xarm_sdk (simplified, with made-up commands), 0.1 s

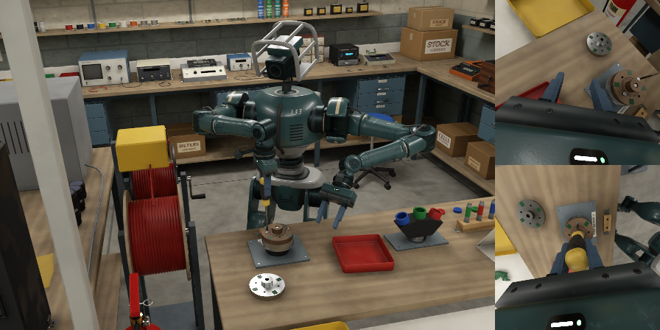R 492 46 252, -1 0 -100, -82 -57 0, 29. L 487 250 159, 67 -23 -71, -32 -95 0, 50. Base. Camera 1789 441 962, -86 -30 -42, -32 95 -3
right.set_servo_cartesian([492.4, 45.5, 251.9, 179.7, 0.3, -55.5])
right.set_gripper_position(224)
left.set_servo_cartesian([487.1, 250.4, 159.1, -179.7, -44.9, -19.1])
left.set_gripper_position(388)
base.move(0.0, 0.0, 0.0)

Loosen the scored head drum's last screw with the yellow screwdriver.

right.set_servo_cartesian([491.3, 45.5, 252.9, 179.7, 0.3, -85.0])
right.set_gripper_position(0)
left.set_servo_cartesian([487.0, 250.4, 159.0, -179.7, -45.0, -19.1])
base.move(0.0, 0.1, 0.0)
